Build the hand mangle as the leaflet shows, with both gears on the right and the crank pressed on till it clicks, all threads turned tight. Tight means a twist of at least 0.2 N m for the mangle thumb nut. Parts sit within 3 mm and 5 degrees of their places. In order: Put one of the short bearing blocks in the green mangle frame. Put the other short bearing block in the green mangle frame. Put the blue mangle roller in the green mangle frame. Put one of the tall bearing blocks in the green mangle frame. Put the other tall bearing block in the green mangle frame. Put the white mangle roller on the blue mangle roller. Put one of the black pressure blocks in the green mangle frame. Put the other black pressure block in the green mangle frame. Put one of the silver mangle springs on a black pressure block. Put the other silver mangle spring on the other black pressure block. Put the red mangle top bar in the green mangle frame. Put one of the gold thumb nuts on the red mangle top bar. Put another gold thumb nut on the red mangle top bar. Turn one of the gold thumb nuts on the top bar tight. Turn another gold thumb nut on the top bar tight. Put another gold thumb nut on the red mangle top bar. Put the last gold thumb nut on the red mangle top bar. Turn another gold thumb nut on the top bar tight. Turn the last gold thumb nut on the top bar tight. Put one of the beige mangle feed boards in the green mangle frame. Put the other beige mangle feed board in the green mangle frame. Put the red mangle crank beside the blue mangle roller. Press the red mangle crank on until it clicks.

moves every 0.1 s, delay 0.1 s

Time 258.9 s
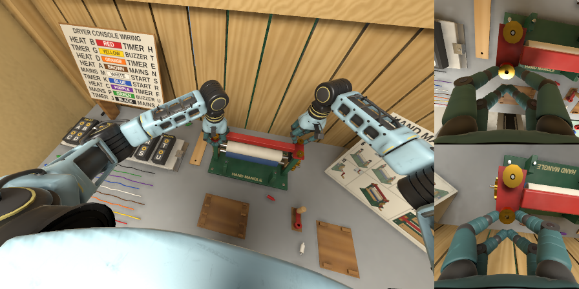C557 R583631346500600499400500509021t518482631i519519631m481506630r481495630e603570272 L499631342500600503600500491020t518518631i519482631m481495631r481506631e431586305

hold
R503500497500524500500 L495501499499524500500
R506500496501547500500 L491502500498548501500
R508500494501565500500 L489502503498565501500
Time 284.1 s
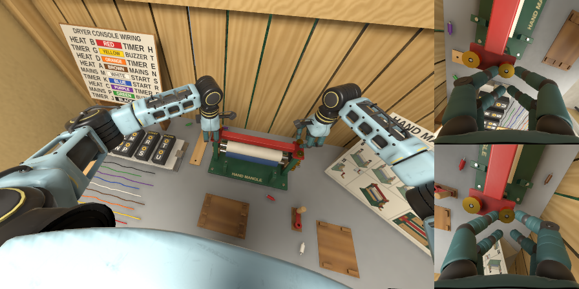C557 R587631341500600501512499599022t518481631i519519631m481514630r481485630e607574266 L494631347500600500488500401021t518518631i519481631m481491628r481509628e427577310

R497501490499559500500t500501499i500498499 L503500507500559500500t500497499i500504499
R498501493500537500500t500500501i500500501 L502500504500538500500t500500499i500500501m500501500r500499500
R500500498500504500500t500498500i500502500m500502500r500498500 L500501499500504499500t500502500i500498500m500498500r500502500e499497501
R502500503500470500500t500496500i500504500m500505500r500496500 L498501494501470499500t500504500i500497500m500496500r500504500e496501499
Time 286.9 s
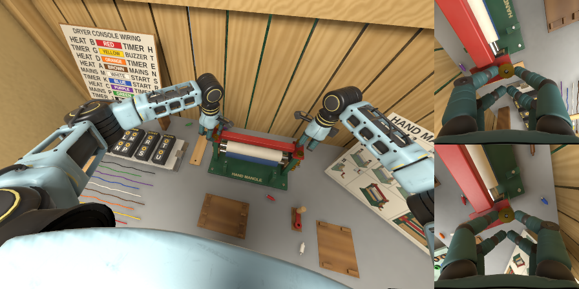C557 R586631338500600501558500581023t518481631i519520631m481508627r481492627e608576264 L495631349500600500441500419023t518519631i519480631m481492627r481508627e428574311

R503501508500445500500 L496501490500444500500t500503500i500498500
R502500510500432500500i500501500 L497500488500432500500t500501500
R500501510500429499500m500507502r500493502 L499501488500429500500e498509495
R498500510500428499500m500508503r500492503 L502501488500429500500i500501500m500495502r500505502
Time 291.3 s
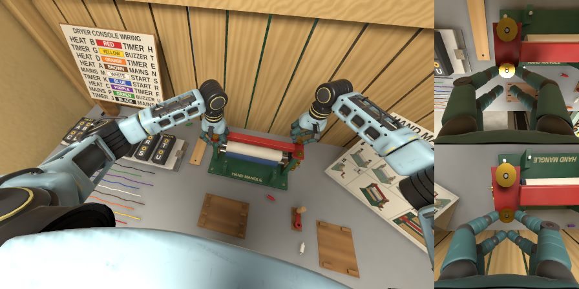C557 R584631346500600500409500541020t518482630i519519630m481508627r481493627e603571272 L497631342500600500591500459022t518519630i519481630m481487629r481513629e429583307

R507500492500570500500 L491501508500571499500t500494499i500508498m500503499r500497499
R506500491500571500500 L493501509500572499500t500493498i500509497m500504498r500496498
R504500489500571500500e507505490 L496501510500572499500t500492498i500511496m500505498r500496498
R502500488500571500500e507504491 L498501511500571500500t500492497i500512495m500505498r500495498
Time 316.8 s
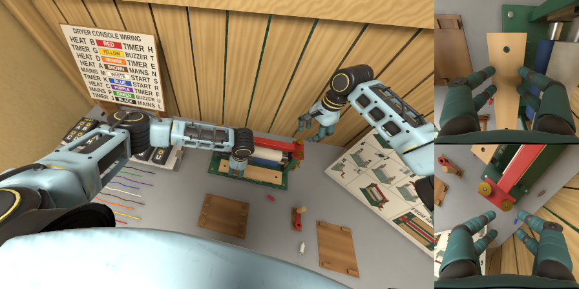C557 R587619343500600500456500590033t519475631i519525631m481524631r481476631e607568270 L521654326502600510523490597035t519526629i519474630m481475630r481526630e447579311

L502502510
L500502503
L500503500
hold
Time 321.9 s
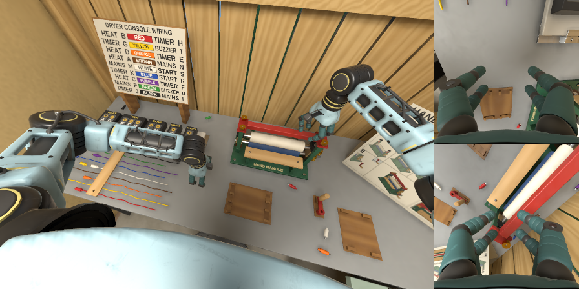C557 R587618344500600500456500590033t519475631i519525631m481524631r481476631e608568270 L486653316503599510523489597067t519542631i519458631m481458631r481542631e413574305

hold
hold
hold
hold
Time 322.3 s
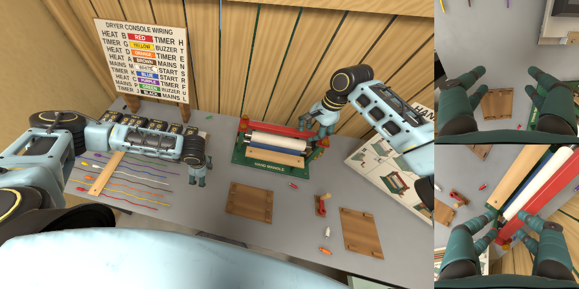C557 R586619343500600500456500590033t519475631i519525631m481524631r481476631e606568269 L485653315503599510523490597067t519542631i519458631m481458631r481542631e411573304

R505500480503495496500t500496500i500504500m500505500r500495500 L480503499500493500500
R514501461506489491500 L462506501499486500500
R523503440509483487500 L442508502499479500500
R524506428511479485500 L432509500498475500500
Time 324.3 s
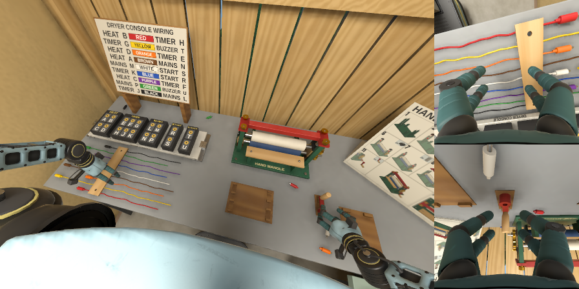C557 R611667282516569570402500522041t519471631i519529631m481529631r481471631e627563213 L374667318500600500407500536067t519542631i519458631m481458631r481542631e380554270

L467505501500488500500
hold
hold
hold
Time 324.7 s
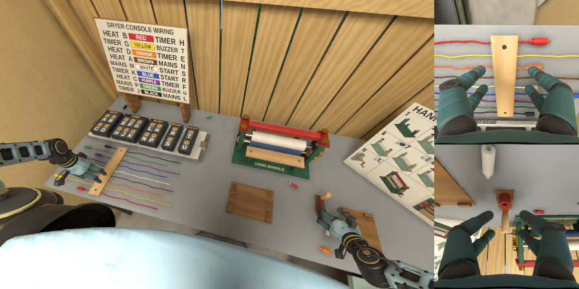C557 R611667282516569570403500522041t519471631i519529631m481529631r481471631e627563213 L362669319501600500403501522067t519542631i519458631m481458631r481542631e381556272

hold
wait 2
R501501500 L501501500
hold
hold
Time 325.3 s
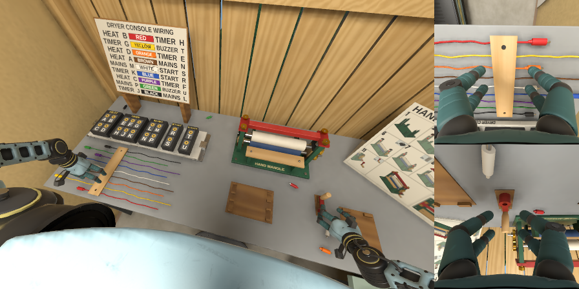C557 R611667282516569570403500522041t519471631i519529631m481529631r481471631e627563213 L363669319501600500403500522067t519542631i519458631m481458631r481542631e381556272

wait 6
L503511500
L505522500
L505530501
L504531501500499501500
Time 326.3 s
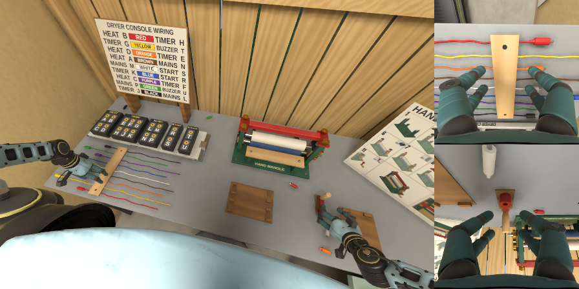C557 R611667282516569570403500522041t519471631i519529631m481529631r481471631e627563213 L364673319501600500403501522067t519542631i519458631m481458631r481542631e382560275

L502527500
L501521499
L500513499
hold
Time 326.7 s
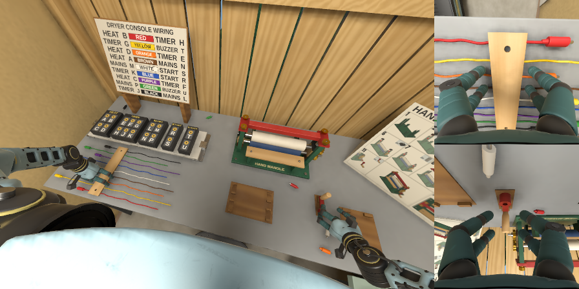C557 R611667282516569570403500522041t519471631i519529631m481529631r481471631e627563213 L364682319500600500402500522067t519542631i519458631m481458631r481542631e385566278

hold
Lt500495500i500505500m500505500r500495500
hold
Lt500495500
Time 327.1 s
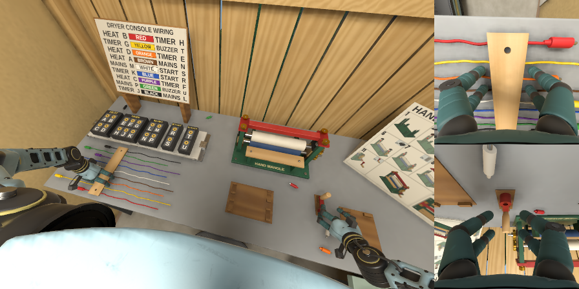C557 R611667282516569570403500522041t519471631i519529631m481529631r481471631e627564213 L364682319500600500402500521065t519540631i519459631m481459631r481541631e385567278

Lt500495500i500505500m500505500r500495500
Lt500495500i500505500m500505500r500495500
Lt500495500i500505500m500505500r500495500
Lt500495500i500505500m500505500r500495500
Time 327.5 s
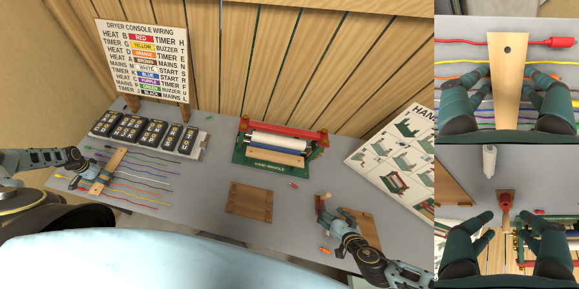C557 R611667282516569570403500522041t519471631i519529631m481529631r481471631e627563213 L364682319500600500402500521056t519535631i519463631m481463631r481537631e385567278

Lt500495500i500505500m500505500r500495500
Lt500495500i500505500m500505500r500495500
Lt500499500i500501500m500501500r500499500
Lt500487497i500520496m500520496r500481496
Lt500475492i500539487m500539487r500462486
Lt500466487i500551476m500550476r500451476
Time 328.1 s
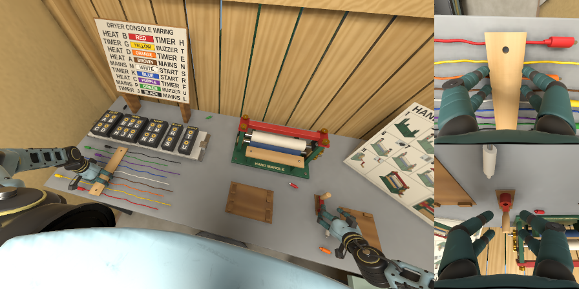C557 R611667282516569570403500522041t519471631i519529631m481529631r481471631e627563213 L364682319500600500402500522049t519531630i519466631m481466631r481531631e385567278

hold
Lm500549476
Lt500476490i500541479m500541479r500462479
Li500542478m500542478r500460478
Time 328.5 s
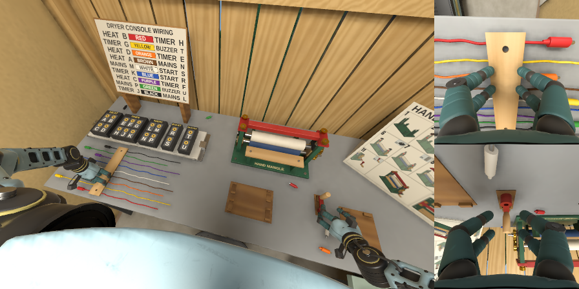C557 R611667282516569570403500522041t519471631i519529631m481529631r481471631e626564214 L364681320500600500402500521035t519524629i519473630m481473630r481524629e384566278

hold
hold
R501508508
R503515516
R504521522499501500500
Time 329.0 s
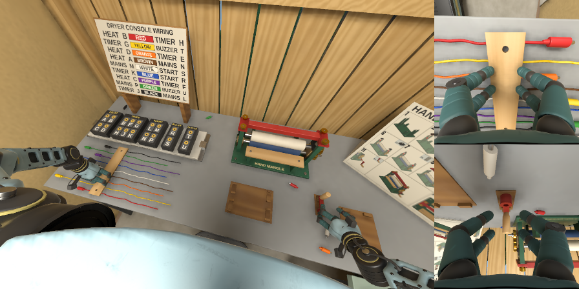C557 R611669284516569571403500522041t519471631i519529631m481529631r481471631e626566215 L364681320500600500402500521035t519524629i519473630m481473630r481524629e384566278

R504521523
R503519519
R502515515
R501509509
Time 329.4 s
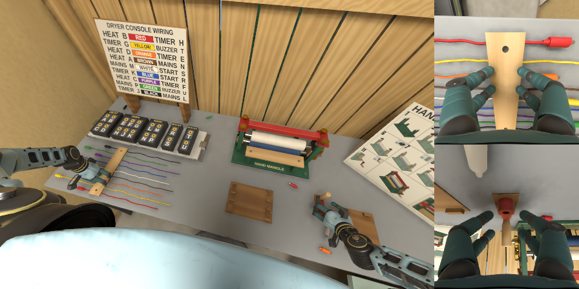C557 R613676291516570570403500523041t519471631i519529631m481529631r481471631e624573219 L364681319500600500402500521035t519524629i519473630m481473630r481524629e384566278

hold
hold
Rt500505500i500494499m500495500r500504500
hold
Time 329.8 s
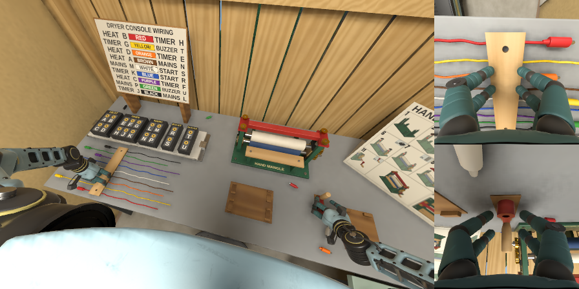C557 R613677292516570570403500523039t519472631i519528631m481528631r481471631e624574219 L364681320500600500402500521035t519524629i519473630m481473630r481524629e384566278

Rt500505500i500494500r500504500
Rt500505500i500495500m500495500r500504500
Rt500505500i500496500m500495500r500504500
Rt500505500i500495500m500495500r500504500
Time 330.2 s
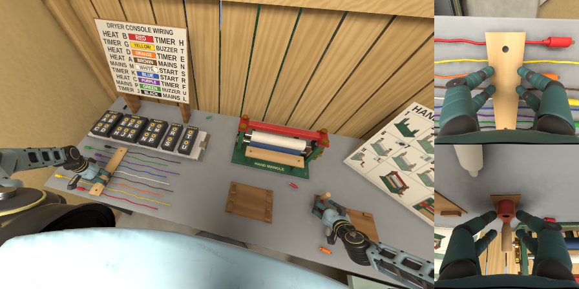C557 R613677292517570570403500523026t519479631i519521631m481522631r481476631e624574219 L364681320500600500402500521035t519524629i519473630m481473630r481524629e384566278

Rt500505500i500495500m500495500r500504500
Rt500505500i500495500m500495500r500504500
Rt500505500i500495500m500495500r500504500
Rt500505500i500495500m500495500r500504500
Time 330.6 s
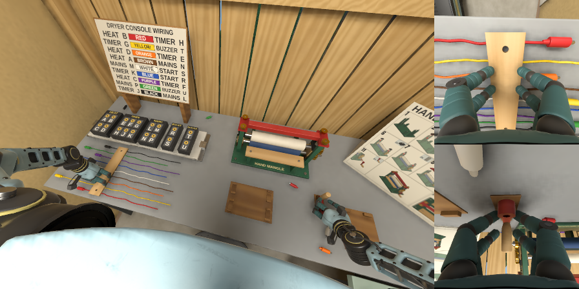C557 R613677292517570570403500523016t519484631i519516631m481517631r481481631e624574219 L364681320500600500402500521035t519524629i519473630m481473630r481524629e384566278

Rt500500499i500501500m500495500r500504500
Rt500499499m500495500r500504500
Ri500501499m500495500r500501500
Rm500495500r500498500
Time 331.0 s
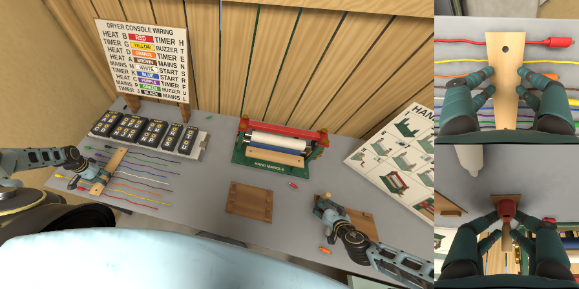C557 R613677292517570570403500523017t519484631i519517631m481511631r481485631e624574219 L364681319500600500402500521035t519524629i519473630m481473630r481524629e384566278

Rt500499500m500495500
Rm500495500
Rm500497500
Rt500513495i500480492m500482490r500520492
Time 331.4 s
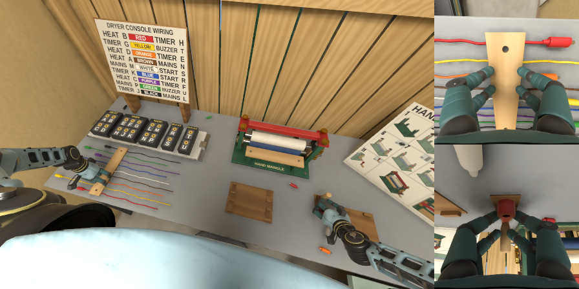C557 R613677292516570570403500523018t519483631i519517631m481506631r481482631e624574219 L364681320500600500402500521035t519524629i519473630m481473630r481524629e384566278

Rt500526487i500463477m500466474r500538477
Rt500533478i500455463m500460460r500545463
Rt500528484i500462473m500466470r500538473
Rt500524487i500467477m500469474r500534477
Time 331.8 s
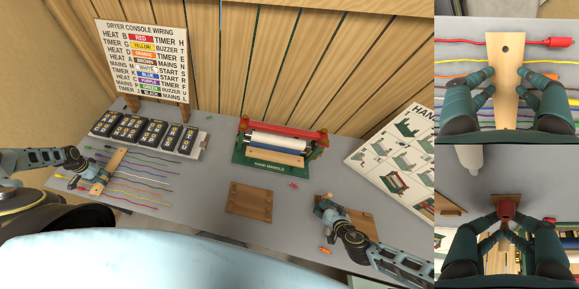C557 R613677292517569570403500523009t518486629i519512630m481503629r481487629e624574219 L364681319500600500402500521035t519524629i519473630m481473630r481524629e384566278

Rt500526485i500463473m500465469r500538473
Rt500529482i500460468m500462464r500541468
Rt500531480i500459465m500461461r500542465
hold
R498499500 L500505500
R498490500 L500496500
R497479500 L500483500
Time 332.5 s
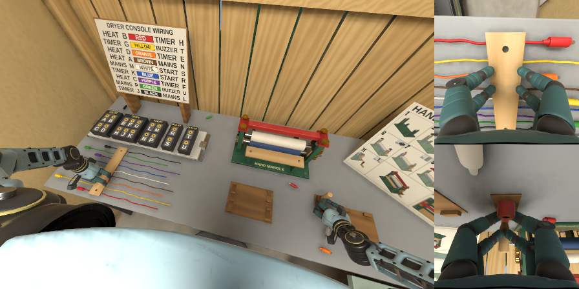C557 R613676292517569570403500523009t518486629i519512629m481503629r481490629e624573219 L364681319500600500402500522035t519524629i519473630m481473630r481524629e384565277

R491466498t501530481i500459465r500538468 L504466500
R483460497t500528483i500461469m500464466r500534472 L510452500
R467459496t500529482i500460468m500464465r500535471 L521443501
R455462496t500530481i500459466m500463463r500536469 L531440504500500499500
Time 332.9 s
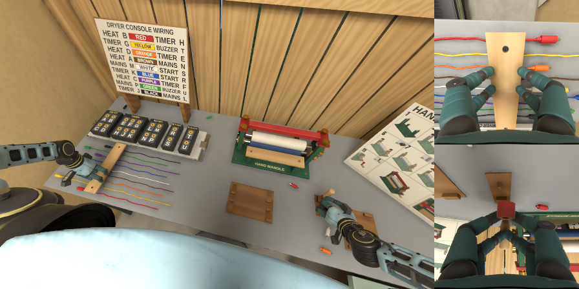C557 R608663292517570570403500523009t519486629i519512629m481502629r481493627e627565216 L368666320499600500402499521035t519524629i519473630m481473630r481524629e380554271

R452468496 L542442506
R458475496 L550448507
R473485497 L560460508
L567473509
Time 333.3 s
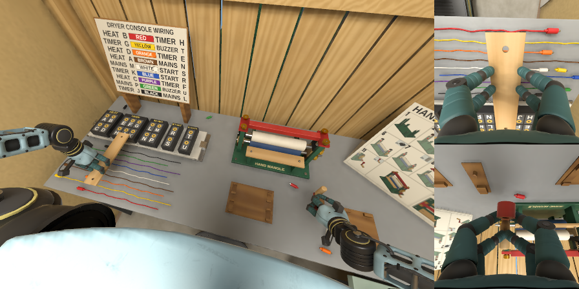C557 R594653290517570569403500523009t519487629i519512629m481502628r481493627e627563215 L384648322500600500402500521035t519524629i519473630m481473630r481524629e378545263

L573488510
L575499510
L574510510
L570517509
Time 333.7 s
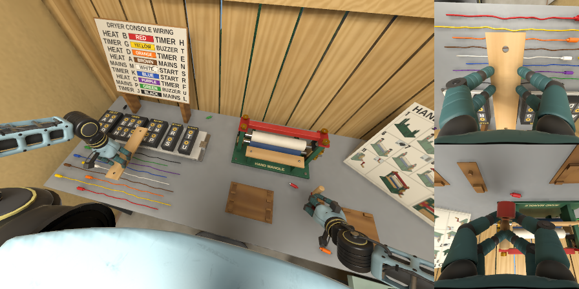C557 R593653290517570570403500523009t519487629i519512629m481502628r481493627e627564215 L408646326500600500402500521035t519524629i519473630m481473630r481524629e379550269

L561521508
L549521506
L530515503
hold
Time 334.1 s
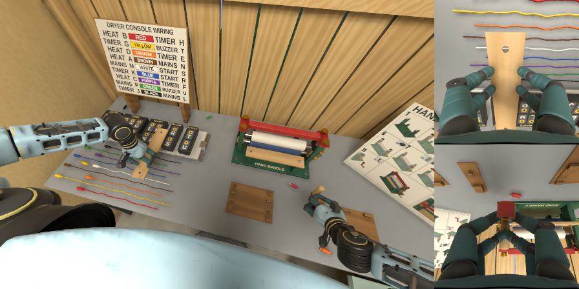C557 R593653290517570570403500523009t519487629i519512629m481502628r481493627e627564215 L427652329500600500402500521035t519524629i519473630m481473630r481524629e384559278

hold
hold
hold
R500501500
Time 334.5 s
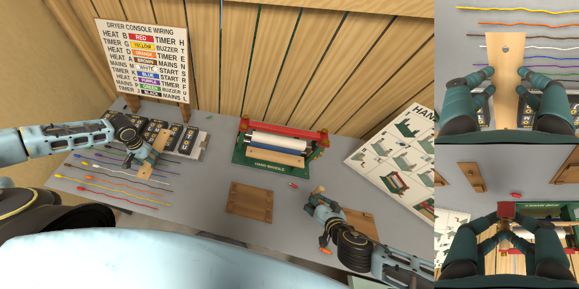C557 R593653290517570570403500523009t519487629i519512629m481502628r481493627e627564215 L428653329500600500402500521035t519524629i519473630m481473630r481524629e384560279

B503498498
B511493494
B522486489
B533478484
B543472479
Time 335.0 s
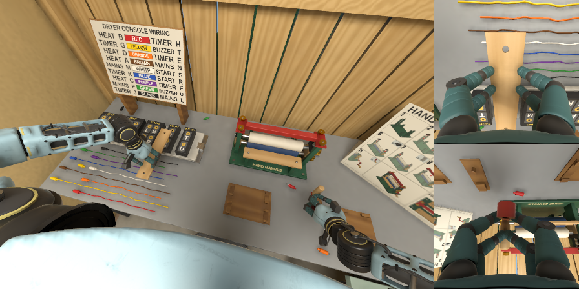C557 R593652290517569570403500523009t519487629i519512629m481502628r481493627e630564217 L428653329501600500402501522035t519524629i519473630m481473630r481524629e388560283

B549468475
B553466472
Ri500459465 B554464472
B552465473
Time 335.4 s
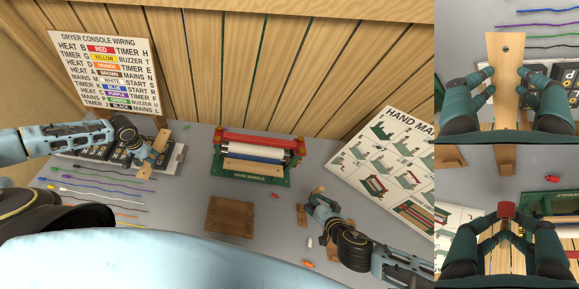C557 R593653290517570570403500523009t519487629i519512629m481502628r481493627e629564216 L428653329500600500402500522035t519524629i519473630m481473630r481524629e387560282

B547469476
B540474479
B531480484
B520487489
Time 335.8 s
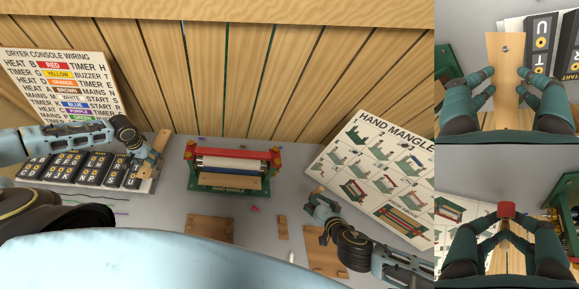C557 R592653290516570570403500523009t519487629i519512629m481502628r481493627e627564214 L427653328500600500402500522035t519524629i519473630m481473630r481524629e385559280

hold
hold
hold
hold
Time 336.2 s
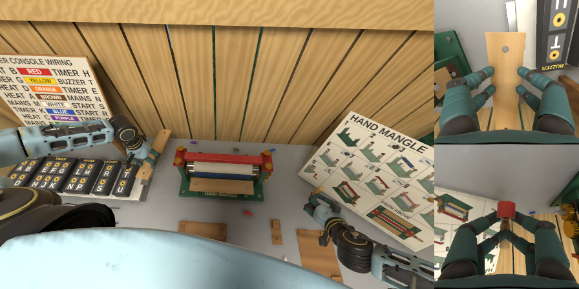C557 R593653290517570570403500523009t519487629i519512629m481502628r481493627e627564215 L427653328500600500402500522035t519524629i519473630m481473630r481524629e384559279

hold
hold
hold
hold
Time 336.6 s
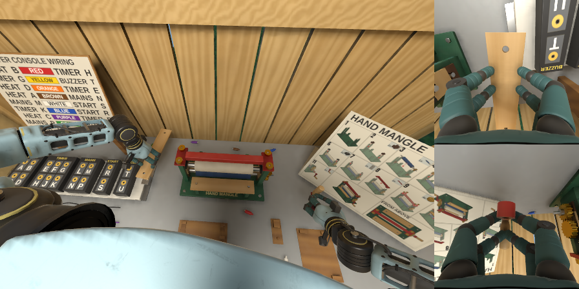C557 R592653290517570570403500523009t519487629i519512629m481502628r481493627e627564215 L427653329500600500402500522035t519524629i519473630m481473630r481524629e384560279

hold
hold
hold
L510485502500493500500
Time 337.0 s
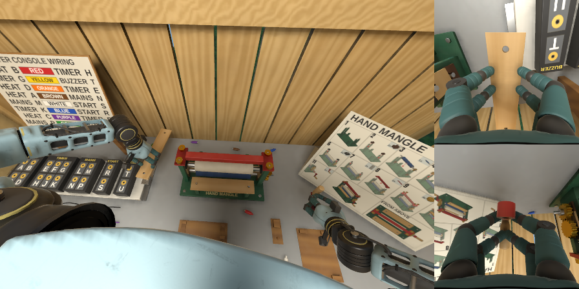C557 R593653290517570570403500523009t519487629i519512629m481502628r481493627e627564215 L427653329500600500402500522035t519524629i519473630m481473630r481524629e384560279

R499501500 L521469504500485501500
L532451507500477502500
L539444508500473502500
L544440510500471502500
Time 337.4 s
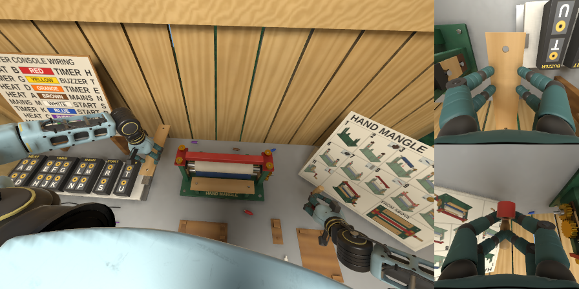C557 R592653290517570570403500523009t519487629i519512629m481502628r481493627e627564215 L435641331499600500400499503035t519524629i519473630m481473630r481524629e385559281

L548442510500470501500
L554450512500469501500
L560460514500468502500
L568473515499468502500e549514549
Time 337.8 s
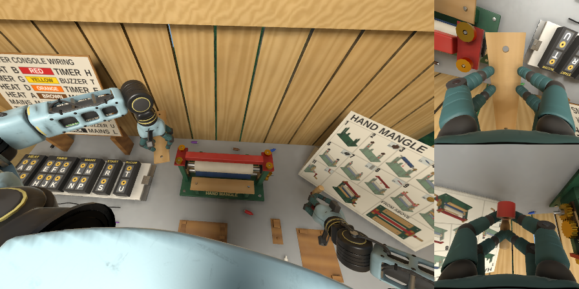C557 R592653290517570570403500523009t519487629i519512629m481502628r481493627e627564215 L452622335497600499406497467035t519524629i519473630m481473630r481524629e393562293

L572485516499469501500
Rt499530482i501459465 L574494517499470501500
Ri501459464 L575500516499470501500
L574507516500469501500
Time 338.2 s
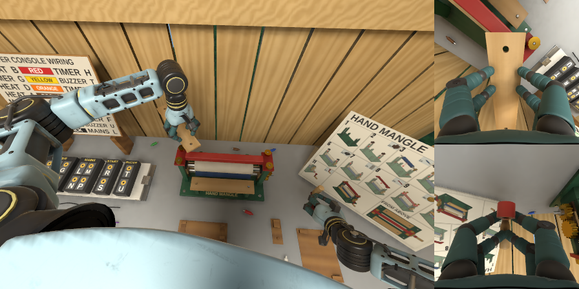C557 R592653290517570570403500523009t518486629i519512629m481502629r481493627e627564215 L476616341496600496424494435035t519524629i519473630m481473630r481524629e414567309

L573515515500469501500
L568526515500469501500
L564537514500469500500
L558547513500469500500
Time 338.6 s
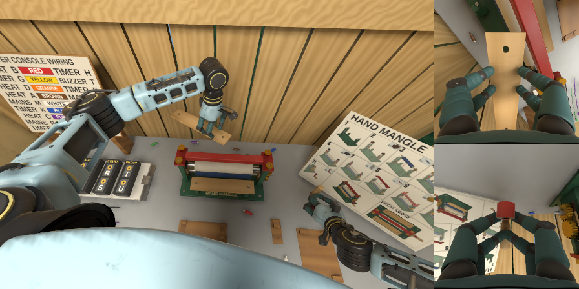C557 R592653290517570570403500523009t518486629i519511629m481502629r481493627e627564215 L501622347495600492454491412035t519524629i519473630m481473630r481524629e439571315

L552553511500470500500
L543555509500474500500
L534554508501479500500
L521550505501487499500
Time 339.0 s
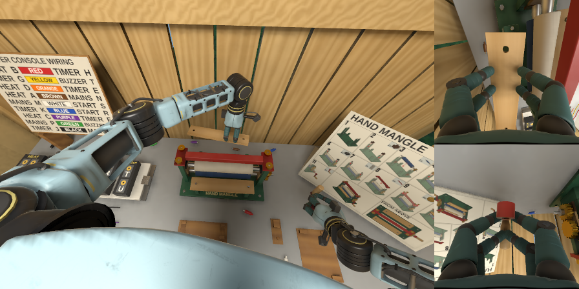C557 R592653290517570570403500523009t518486629i519511629m481502629r481493627e626564215 L519639351497599489486489402035t519524629i519473630m481473630r481524629e462576311

L509545502501493499500
L501530501
L498517500
hold
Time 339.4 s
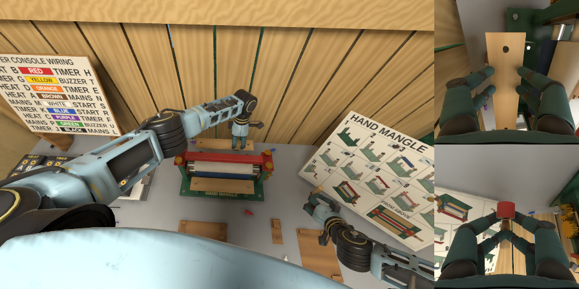C557 R592653290517570570403500523009t518486629i519511629m481502629r481493627e626564215 L523652352499599489495488401035t519524629i519473630m481473630r481524629e470578307

hold
L499501500501500500500
hold
hold
R498500498
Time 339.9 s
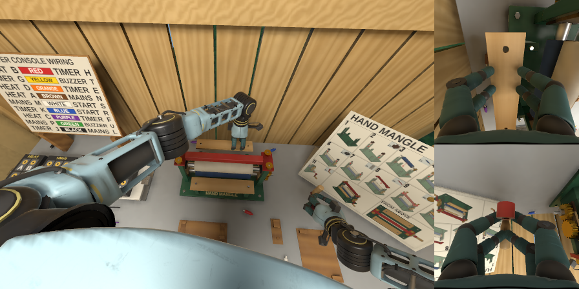C557 R592653290517570570403500523009t518486629i519511629m481502629r481493627e627564215 L523653352499599490495490401035t519524629i519473630m481473630r481524629e470578307

hold
hold
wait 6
L498500489
L497500478500501500500e474508506
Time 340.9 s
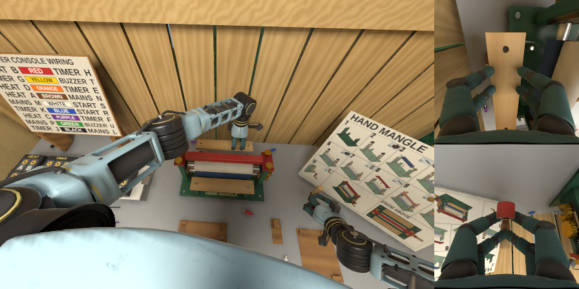C557 R592653290517570570403500523009t518486629i519511629m481502629r481493627e626564215 L523653352499599490495490401035t519524629i519473630m481473630r481524629e469578307

L496501469
L496502468
L497502476
L498502485
